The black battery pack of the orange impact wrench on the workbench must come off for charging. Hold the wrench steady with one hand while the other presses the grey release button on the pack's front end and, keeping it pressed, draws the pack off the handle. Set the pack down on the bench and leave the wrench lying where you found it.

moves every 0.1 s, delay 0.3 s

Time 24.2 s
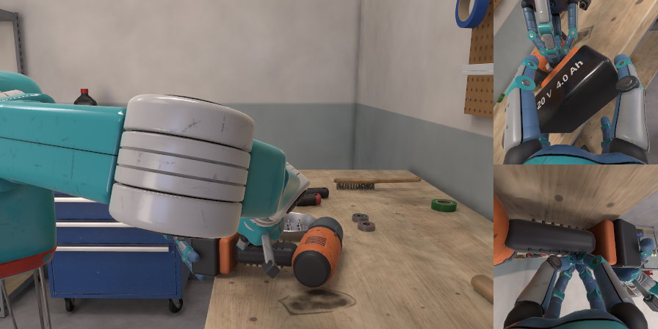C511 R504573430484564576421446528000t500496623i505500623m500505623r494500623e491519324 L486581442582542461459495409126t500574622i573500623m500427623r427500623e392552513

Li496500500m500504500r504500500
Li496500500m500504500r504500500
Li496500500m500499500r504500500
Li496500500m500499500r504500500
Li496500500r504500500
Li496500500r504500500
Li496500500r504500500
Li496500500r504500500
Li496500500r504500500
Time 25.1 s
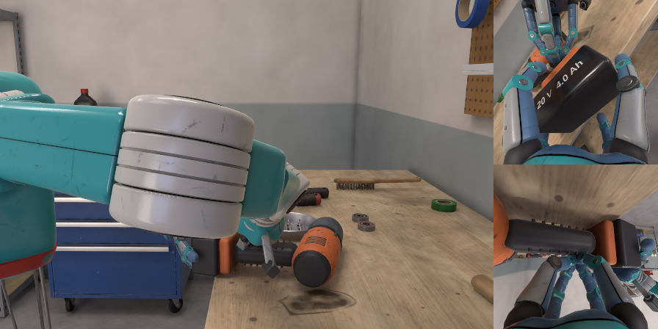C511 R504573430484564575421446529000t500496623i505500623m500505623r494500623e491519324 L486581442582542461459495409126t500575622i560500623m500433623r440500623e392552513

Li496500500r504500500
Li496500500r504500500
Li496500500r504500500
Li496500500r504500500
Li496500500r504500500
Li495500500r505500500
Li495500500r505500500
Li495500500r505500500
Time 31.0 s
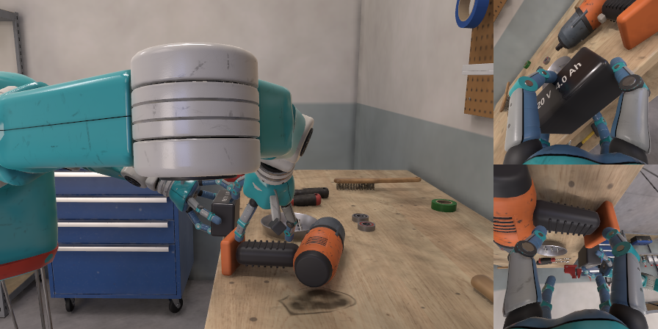C511 R510562429490577563425453546115t500435625i562500626m500563626r437500625e493509327 L489576478590541483484496401118t500569623i544500623m500437624r457500623e382550527

R517499499485509500500 L508502499
R518499500484508501500 L510500499t500464504i457500483m501552494r543500483
R519499501484508501500 L511500499
R520499501485509501500
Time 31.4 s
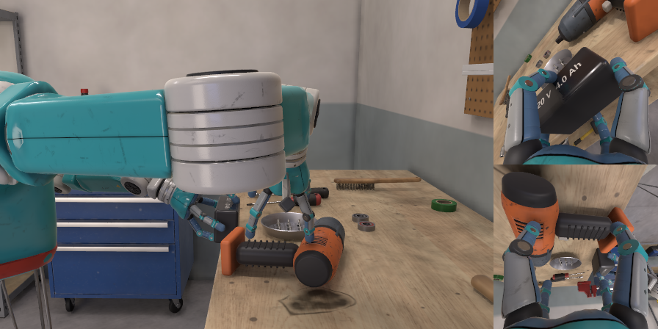C511 R517562428497589545433465566125t500430623i569500623m500569624r431500623e498513334 L490580478590542487488496401118t500569623i544500623m500437624r457500622e379562520

R520500500485509501500
R520500500485508500500
R519500500485508500500
R516500500487507501500
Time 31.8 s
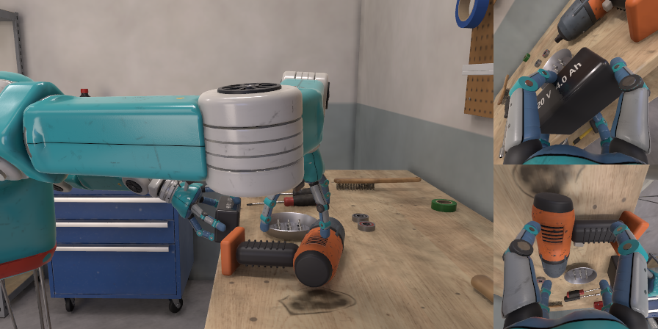C511 R524561428499597526442479579126t500430623i569500623m500569624r430500623e504516345 L490580478589543487488495401119t500569623i544500623m500437624r456500622e380561520

R512500500491505501500
R508501500495503500500
hold
hold
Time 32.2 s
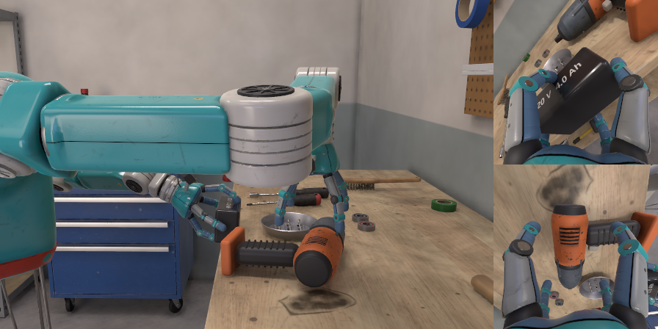C511 R532561428500600503453498588126t500430623i569500623m500569624r430500623e508517358 L490580478589543487488495401119t500569623i544500623m500437624r456500622e380561520

R502500499
hold
hold
R503501500
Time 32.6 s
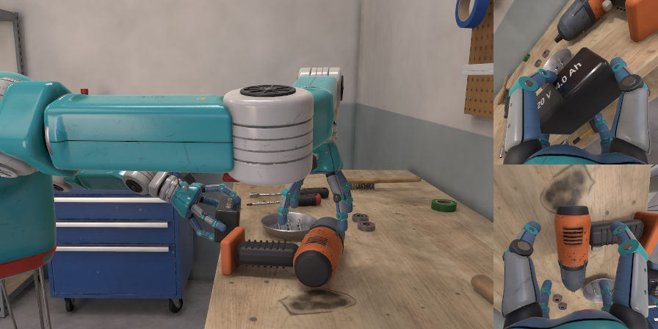C511 R533561428500600500454500589126t500430623i569500623m500569624r430500623e508517360 L490580478589544487488495401119t500569623i544500623m500437624r456500622e380561520

R504502500
R504502500
hold
hold
R503507499 Lt500470505i464500489m500543498r537500489
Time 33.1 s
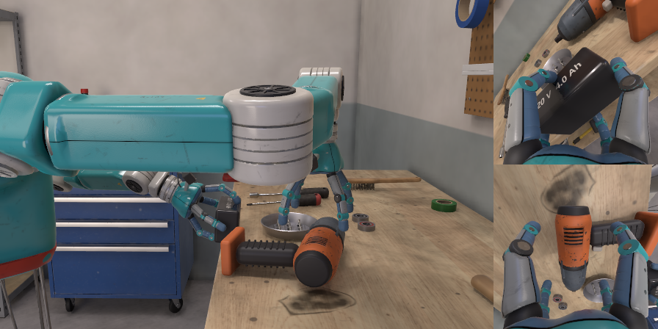C511 R533561428500600500454500589126t500430623i569500623m500569624r430500623e508517360 L490580478589544487488495401119t500569623i544500623m500437624r456500622e380561520

R503513499 L510502499t500489503i485500498m500517502r515500498
R503519500499500500500 Lt500501500i501500500m500499500r500500501
R503524500499501499500 L509502499t500501500i502500500m500498500r499500501
R503526500 Lt500502500i503500500m500498501r498500502
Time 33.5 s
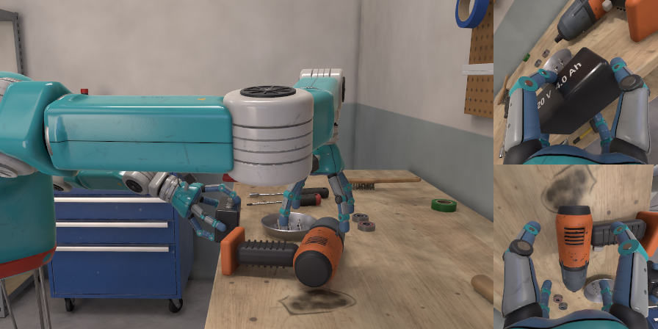C511 R533563428500600500454500589126t500430623i569500623m500569624r430500623e508518360 L490580478589543487488495401119t500569623i544500623m500437624r456500622e380561520

R502526499 Lt500502500i504500500m500499501r498500502
R502525500499500499500 L506503499t500504500i518500500m500497501r482500502
R502524500 L504502499t500501500i524500500m500497500r475500501
R502520500 L499502500t500498501i521500500m500497500r476500500
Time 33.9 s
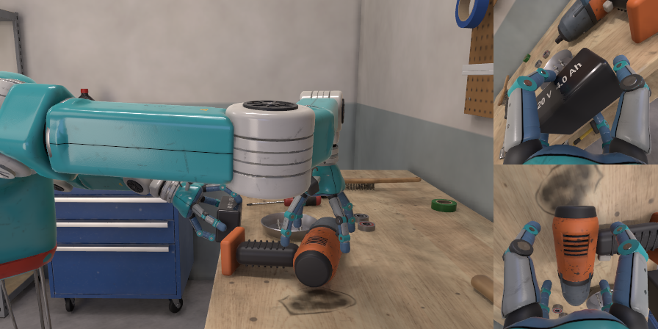C511 R534571427501600499455502589126t500430623i569500623m500569624r430500623e508522360 L491580478589543487488496401126t500573622i546500623m500432623r453500620e381561520

R500514499500501500500t500505500i496500500m500497500r504500500 L492499500t500495502r483500497
R499507499t500506500i499500500m500496500r505500500 L487495500t500495502r499500500
Rt500505500m500496500r505500500 L486491499t500498501m500501500r506500502
R500499500500500499500t500503500i501500500m500496500r504500500 L490484499r506500502
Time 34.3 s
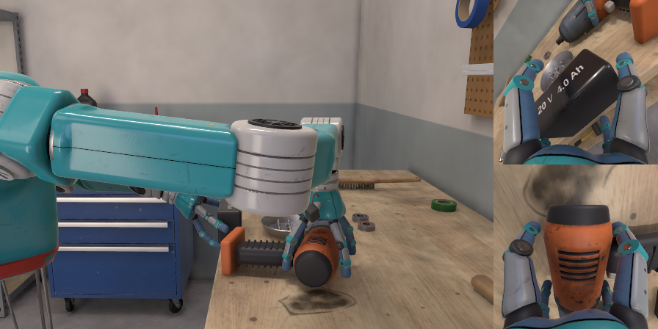C511 R535583428502600498455503589126t500430623i569500623m500569624r430500623e508526361 L492580478590542487488496401126t500576622i569500624m500426623r426500622e380562519

Rt500502500m500501500r504500500 L497478500r502500500
Rt500502500r504500500 L505479499r498500498
Rt500502500r504500500 L511484499r497500498
Rt500502500r504500500 L514492499r496500497
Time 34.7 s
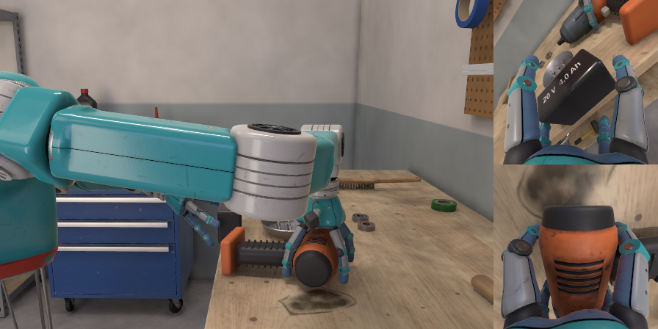C511 R535585427502600498456503590115t500437623i569500623m500564624r437500623e508527361 L487576478590541487488496401126t500573623i573500623m500427623r429500625e377562522

Rt500502500r504500500 L516496499r496500497
Rt500502500r504500500 L517498499r497500497
Rr505500500 L517499499r497500496
Rt500501500r505500500 L514499499r499500496
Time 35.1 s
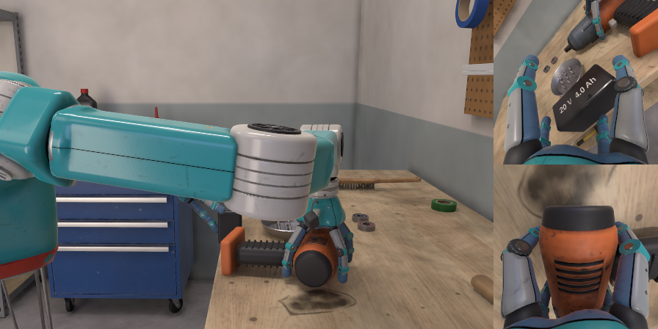C511 R535585427503600498456503590114t500439623i569500623m500566623r441500623e508527361 L490570478590541487488496401126t500573623i573500623m500427623r430500626e382558522

Rt500498500r505500500 L510499499
Rt500496500r505500500 L505499499
Rr505500500 L501498499r502500501
Rr505500500 L494497500r503500502
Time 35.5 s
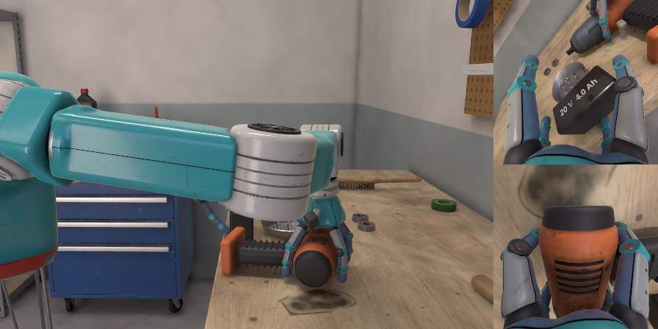C511 R535585427503600498456503590112t500441623i569500623m500566623r446500623e508527361 L497570478590541487488496401126t500573623i573500623m500427623r427500623e387555519

Rt500503500i494500502m500496501 L487496500r504500502
Rt500515501i477500504m500479503r519500498 L479494501r502500502
R499498500t500527499i458500501m500460500r535500491 L473492501
R499493500500500501500t500533496i447500495m500449494r545500484 L468491501
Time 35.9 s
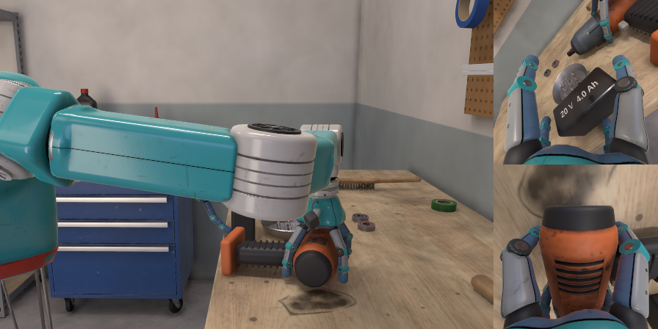C511 R535585427503600498456503590116t500438623i569500623m500566623r451500623e508527361 L498570478590541487487496401126t500573623i573500623m500427623r426500621e387554519

R500487501m500452493r546500483 L465489501r500500501
R500477501501501501500m500457494r546500482 L461486501
R498468501502500502500m499458495r544500485 L459485500
R497461500503500503500i456500495m499458495 L464486499
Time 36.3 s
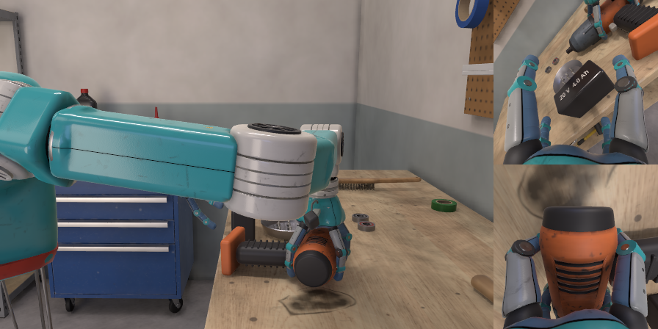C511 R535585427502600497455503589091t500451624i557500624m500555624r454500623e508527361 L487567478590541487488496401126t500573623i573500623m500427623r427500622e380557524

R498463500503500504500m499458495 L473489500
R499471501m498459495r544500484 L485494500
R498479500502500502500i457500495m498459495
R498486499m498459495
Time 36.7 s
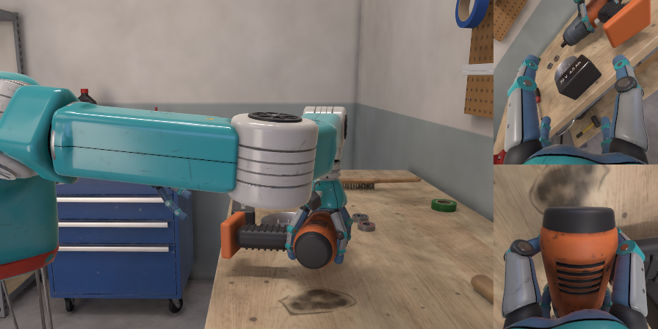C511 R535575428499600498456502590091t500450623i556500624m500554624r454500623e508523361 L471562478590541487487496401126t500573623i573500623m500427623r427500623e370559530

Rm497459495
Ri457499495m497459495 L498498499
Ri457499495m497458495r544499484
R498494500502500502500i457499495m496458495r544499484
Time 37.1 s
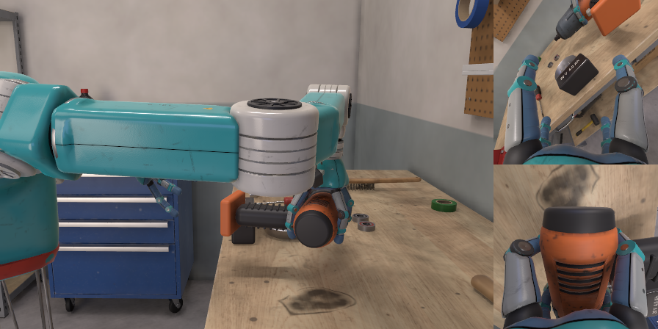C511 R534568428497600499456500590091t500450623i556500624m500554624r454500623e509520362 L468561479590541487488496401126t500573623i573500623m500427623r427500623e368559531

Ri457499495m496459495r544499484
Ri457499495m496459495r544499484 L498498499
Ri457499495m495458495r544499484 L496497499
R499493499502500501500i457499495m495458495r544499484
Ri457498495m495458495r544499484
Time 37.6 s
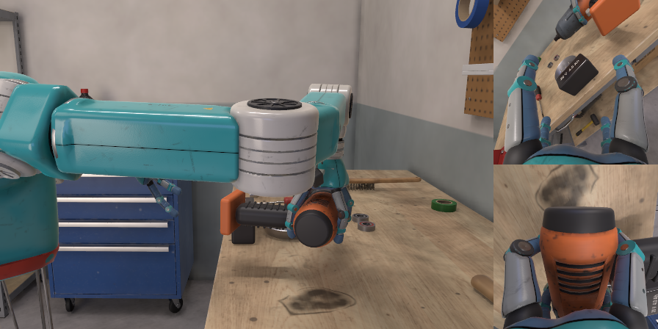C511 R534568428496600499456499590091t500450623i556500624m500554624r454500623e509520362 L468561479590541487487496401126t500573623i573500623m500427623r427500623e368559531

Ri457498495m495459495r544499484
Ri457498495m494459495r544499484
Ri458498495m494459495r544499484
R498494500502496500500i458498496m494459495r544498485
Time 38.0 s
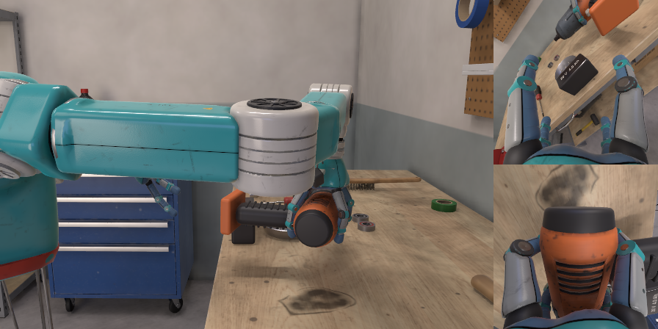C511 R535568428496600499456499590091t500450623i556500624m500554624r454500623e509520362 L467560478590541487487496401126t500573623i573500623m500427623r427500623e368559532

R499494500502491500500i458498496m494459495r544498485
R499494499502487500500i458498496m494459495r544498484
R499493500502483500500i459498496m494459495r544498484
R498493500502482500500i459498496m493459495r544498484
R498494500502482500500i459498496m493459495r544498484
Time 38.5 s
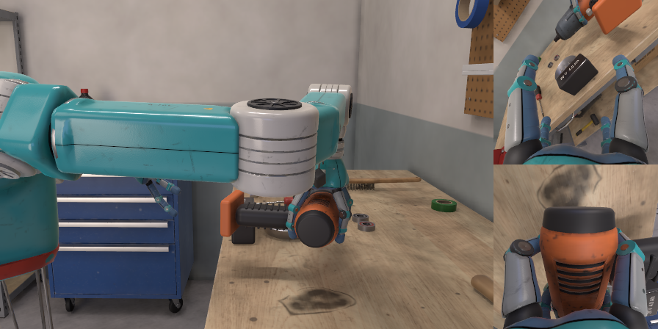C511 R535568428496600499450499587091t500450623i556500624m500554624r454500623e509520362 L467560479590541487488496401126t500573623i573500623m500427623r427500623e368559532

R499494499502482500500i459498496m493459495r544498484
R499494499501482500500i460498496m493459495r544498484
R499493500501482500500i460498496m493459495r544498484
R498494500501482500500i460498496m493459495r544498484
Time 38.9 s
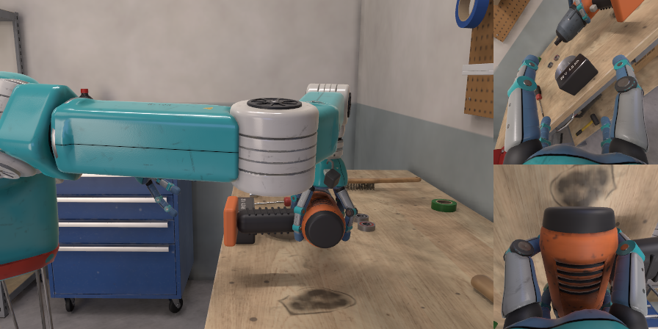C511 R535568428498600499431499573091t500450623i556500624m500554624r454500623e509520362 L467560478590541487487496401126t500573623i573500623m500427623r427500623e368559532

R498494500502482500500i460497496m492459495r544498484
R499495499501482501500i461497496m492459495r544498484
R499494500501482501500i461497496m492460495r544498484
R498494500501482501500t499526497i461497497m492460495r544498484
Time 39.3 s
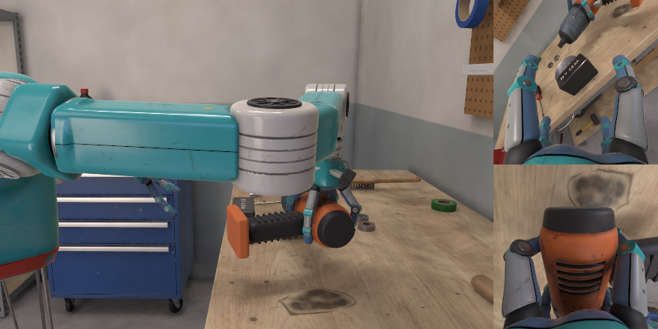C511 R535568428500600499412500548091t500450623i556500624m500554624r454500623e509520361 L467560479590541487487496401126t500573623i573500623m500427623r427500623e368559532

R498494500501482501500t499526497i461497497m492460495r544498484
R498495499500482501500t499526497i462497497m492460495r544498484
R499495500500482501500i462497497m491460495r544498484
R498495500500482502500i462497497m491460495r544498484
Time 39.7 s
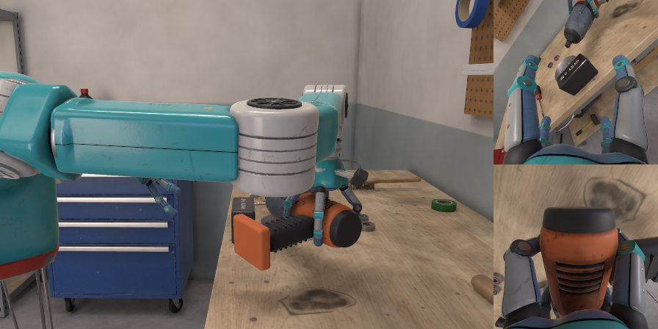C511 R535568429501600500402501522091t500450623i556500624m500554624r454500623e508520361 L467560479590541487487496401126t500573623i573500623m500427623r427500623e368559532

R498495500500482502500i462497497m491460495r544498484
R498496500500482502500i463497497m491460495r544497484
R499496500500483501500t499526496i463497497m491460495r544497484
R498496500499483501500t499526496i463497497m491460495r544497484
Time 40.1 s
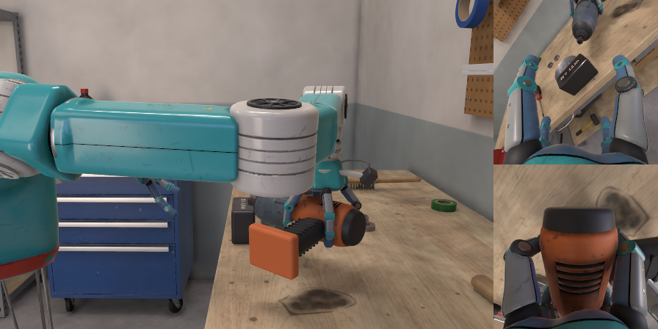C511 R535569429501600500400501497091t500450623i556500624m500554624r454500623e508520361 L467560478590541487487496401126t500573623i573500623m500427623r427500623e368559532

R498496499499482502500i463497497m490460495r544497484
R498497500499482502500t499525497i464497498m490460496r544497485
R498499500499482502500t499525497i464497498m490460495r544497484
R498501500499482502500t499526497i464496498m490460495r544497484
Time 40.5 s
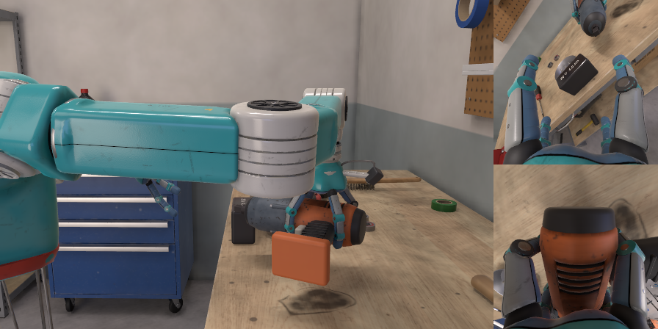C511 R535570429501600500406501467091t500450623i556500624m500554624r454500623e508521361 L467560478590541487487496401126t500573623i573500623m500427623r427500623e368559532

R498505500499483501500t499526497i464496498m490461495r544497484
R498510500499485501500t499526497i465496498m490461495r544497484
R498515499499491501500t499526497i465496498m490461495r544497484
R499517499t499526497i465496498m489461496r544497484
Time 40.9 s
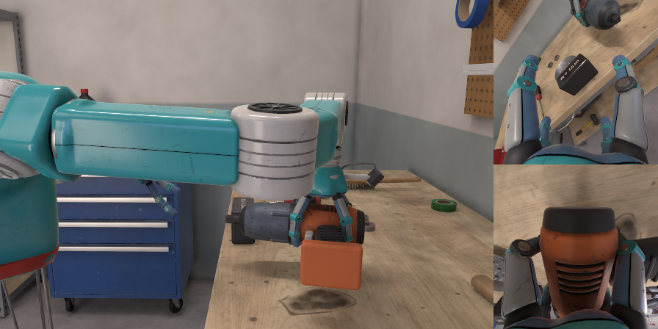C511 R535572429500600500419500442091t500450623i556500624m500554624r454500623e509522362 L467560478590541487487496401126t500573623i573500623m500427623r427500623e368559532

R499513499t499526497i465496498m489461496r544497484
R498509499t499526496i466496498m489461495r544497484
R498503500t499526497i466496499m489461496r544497485 L498498499
R498501499t499525497i466496499m489461496r544497485
